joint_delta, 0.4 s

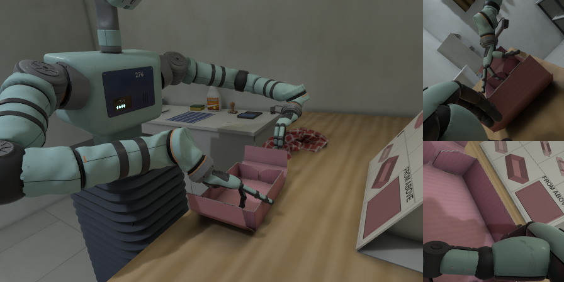R joints 64 51 -71 114 51 -68 77, 493 -79 23, 8 2 -100, 87 49 8, 81, tips 82 -19 65, 18 56 105, 4 130 85. L joints 51 65 -47 86 151 -70 -58, 504 216 76, 3 -34 -94, -7 94 -34, 24, tips 13 -23 104, 17 -58 105, 3 -62 105. Torso joints 230. Base. Camera 746 -498 376, -54 77 -34, 83 55 -8

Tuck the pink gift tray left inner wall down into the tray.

R500495493493503496495500t497499503i500500500m505492508 L515479489517464531525509t499506501i500497500m500499500 B500500500
